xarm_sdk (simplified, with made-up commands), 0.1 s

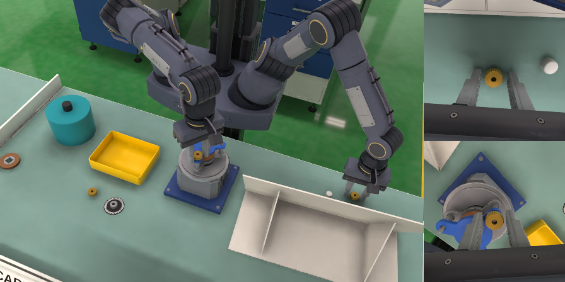R 489 113 177, 0 0 -100, 78 -63 0, 31. L 326 533 16, 1 0 -100, 1 -100 0, 36. Base. Camera 1066 334 916, -64 -21 -74, -36 93 4
right.set_servo_cartesian([489.2, 113.5, 177.5, -179.9, 0.0, 51.0])
right.set_gripper_position(236)
left.set_servo_cartesian([325.9, 533.4, 15.8, -180.0, -0.3, 0.5])
left.set_gripper_position(275)
base.move(0.0, 0.0, 0.0)

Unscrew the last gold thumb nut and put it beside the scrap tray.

right.set_servo_cartesian([488.7, 113.5, 177.7, -180.0, 0.1, 21.9])
left.set_servo_cartesian([325.7, 533.6, 15.7, -180.0, -0.3, 0.5])
